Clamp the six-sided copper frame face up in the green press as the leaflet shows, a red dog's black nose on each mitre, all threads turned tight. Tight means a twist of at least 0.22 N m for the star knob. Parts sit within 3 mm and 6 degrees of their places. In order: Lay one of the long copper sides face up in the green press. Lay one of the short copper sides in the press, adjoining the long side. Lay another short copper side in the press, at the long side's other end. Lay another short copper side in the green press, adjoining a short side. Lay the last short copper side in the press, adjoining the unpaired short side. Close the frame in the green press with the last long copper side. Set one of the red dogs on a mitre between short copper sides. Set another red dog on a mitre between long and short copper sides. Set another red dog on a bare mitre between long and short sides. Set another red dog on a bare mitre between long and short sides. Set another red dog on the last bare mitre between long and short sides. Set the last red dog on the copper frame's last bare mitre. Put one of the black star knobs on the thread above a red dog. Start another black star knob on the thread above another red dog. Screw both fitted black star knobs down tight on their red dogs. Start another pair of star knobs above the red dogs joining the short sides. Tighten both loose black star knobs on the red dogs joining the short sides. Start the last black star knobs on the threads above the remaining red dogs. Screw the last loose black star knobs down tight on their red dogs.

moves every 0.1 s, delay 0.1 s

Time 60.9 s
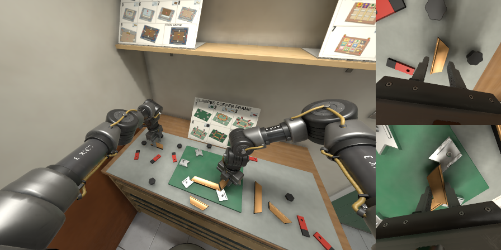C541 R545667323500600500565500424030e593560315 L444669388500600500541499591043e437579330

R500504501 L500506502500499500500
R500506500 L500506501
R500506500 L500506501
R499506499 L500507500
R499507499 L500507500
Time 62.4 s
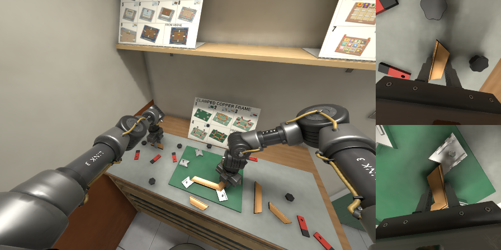C541 R544672323500600500565500424030e592564316 L444674389500600500540500592030e443585328

L500500499500500500490
hold
hold
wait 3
R500500500500500500513
hold
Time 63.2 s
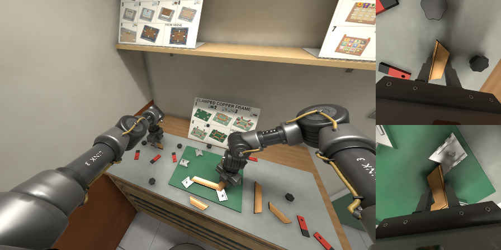C541 R544672323500600500565500424030e592564316 L444674389500600500540500592030e443585328

hold
hold
R500497500 L500498500
R500492500 L500493500
R502484499500501500500 L501484499500501500500e484480506
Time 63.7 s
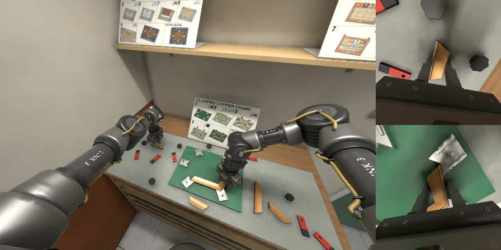C541 R544671323500600500565500424043e592564316 L444674389500600500540500592030e443584328

R505474497500504500500 L503471496500502500500e470467509
R514472491500512500500 L511465490500505500500e461460510
R527480482500524500500 L523470479500511500500
R543490473500537500500 L535480468499518500500
R555496466500546500500 L546490460499523500500
